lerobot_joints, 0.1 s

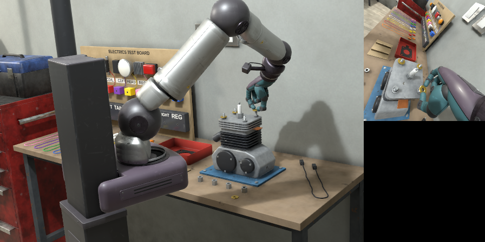R joints 32 45 51 86 3 51 -77, 562 125 1013, 0 0 -100, 14 99 0, 8, tips 18 30 107, 18 61 108, 7 45 64, -10 41 58, -22 41 52. Torso joints 696. Base. Camera -523 -1169 1451, 50 82 -26, 84 -54 -7
{"j1.pos": 31.9, "j2.pos": 45.2, "j3.pos": 51.3, "j4.pos": 86.1, "j5.pos": 2.8, "j6.pos": 51.4, "j7.pos": -77.2, "grip.pos": 8, "thumb_x.pos": 17.8, "thumb_y.pos": 29.9, "thumb_z.pos": 106.6, "index_x.pos": 18.1, "index_y.pos": 61.4, "index_z.pos": 108.4, "middle_x.pos": 6.7, "middle_y.pos": 44.5, "middle_z.pos": 64.4, "ring_x.pos": -9.8, "ring_y.pos": 41.4, "ring_z.pos": 57.8, "little_x.pos": -21.9, "little_y.pos": 41.4, "little_z.pos": 52.4, "t1.pos": 696.2, "forward.pos": 0.0, "left.pos": 0.0, "turn_left.pos": 0.0}

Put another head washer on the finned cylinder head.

{"j1.pos": 31.7, "j2.pos": 46.0, "j3.pos": 50.9, "j4.pos": 86.7, "j5.pos": 2.5, "j6.pos": 50.2, "j7.pos": -77.7, "grip.pos": 0, "thumb_x.pos": 17.0, "thumb_y.pos": 31.3, "thumb_z.pos": 105.2, "index_x.pos": 18.4, "index_y.pos": 56.1, "index_z.pos": 105.6, "middle_x.pos": 6.7, "middle_y.pos": 44.5, "middle_z.pos": 64.3, "ring_x.pos": -9.8, "ring_y.pos": 42.4, "ring_z.pos": 56.8, "little_x.pos": -21.2, "little_y.pos": 40.6, "little_z.pos": 52.9, "t1.pos": 696.2, "forward.pos": -0.1, "left.pos": 0.1, "turn_left.pos": 0.0}
